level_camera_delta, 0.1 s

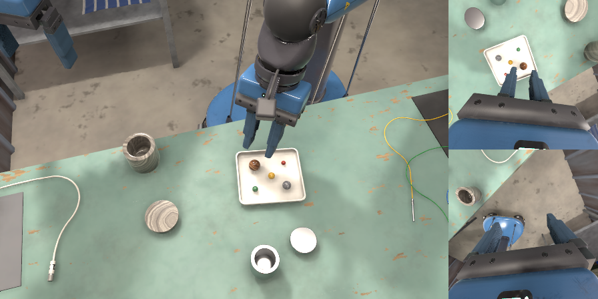R -303 431 426, 0 100 -1, -97 0 26, 94. L 43 533 314, -15 95 -28, -89 0 46, 28. Camera 596, -3 87 49, 100 3 0

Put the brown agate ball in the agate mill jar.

R500500500 L493515487499500499500
